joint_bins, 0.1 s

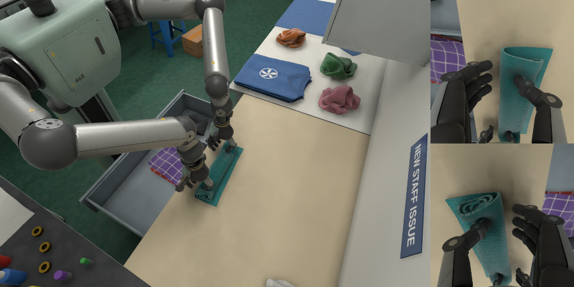R joints 98 14 -119 84 -62 11 -19, 564 -70 814, 0 3 -100, -100 0 0, 34, tips 0 -27 145, 23 25 146, 0 24 147, -23 24 146. L joints 99 20 -120 88 -62 10 -22, 558 115 815, -1 -2 -100, 100 0 -1, 34, tips 0 27 145, 23 -24 147, 0 -24 146, -23 -25 147. Torso joints 698. Base. Camera 832 -357 1592, -32 49 -81, 87 49 -4

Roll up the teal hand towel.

128 129 128 131 128 127 130 65 128 128 128 128 128 128 128 128 128 128 128 128 128 130 128 132 128 126 130 64 128 128 128 128 128 128 128 128 128 128 128 128 128 128 128 128
